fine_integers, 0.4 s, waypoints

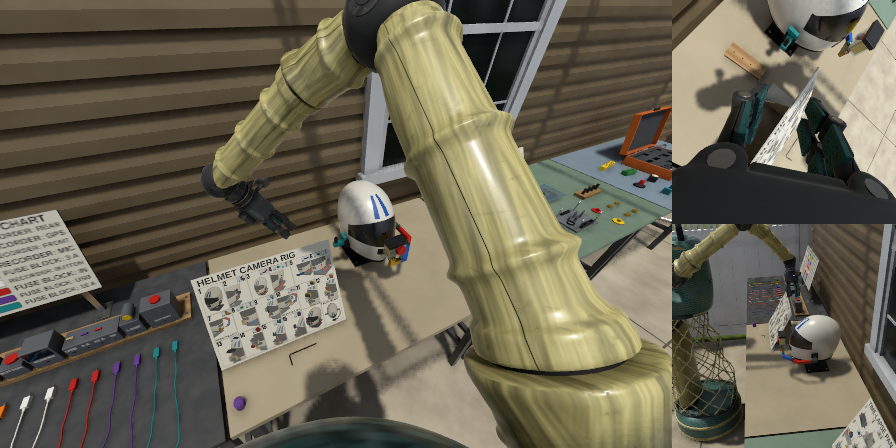R 757 -16 1168, 12 -52 -85, -85 -50 19, 49. Base. Head -15 40. Camera 132 -21 1684, 74 -20 -64, -26 -97 0
75671,-1611,116807,23570,-12653,5084,4896,0,0,0,-2579,6991

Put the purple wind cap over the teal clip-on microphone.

61565,3556,110884,26667,-10540,2595,4897,-4,0,1,-2574,6992
